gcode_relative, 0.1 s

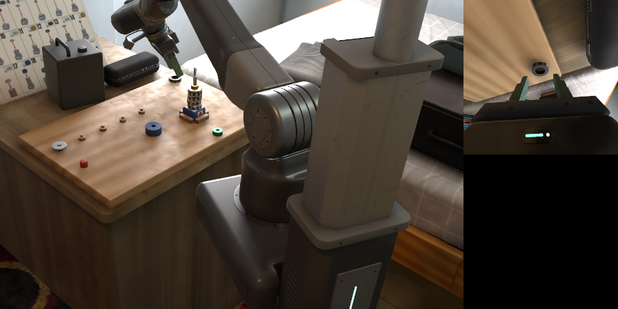R 785 -27 63, 4 -42 -91, 100 9 0, 51. Base. Camera -689 450 797, 75 -35 -55, -38 -92 6

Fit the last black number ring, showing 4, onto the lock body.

G91 G1 X-0.2 Y0.0 Z-6.1
